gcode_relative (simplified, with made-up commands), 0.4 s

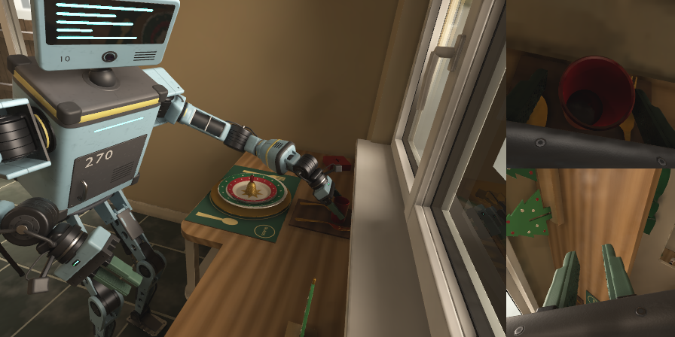R 523 -294 188, 61 37 -70, -60 -37 -71, 26. L 766 431 59, 72 15 -68, 20 -98 0, 89. Base. Camera 933 -564 670, -43 79 -44, 86 50 5

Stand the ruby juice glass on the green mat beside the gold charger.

T2 G91 G1 X0.0 Y0.0 Z0.0 A0.0 B0.0 C0.0 S45.9
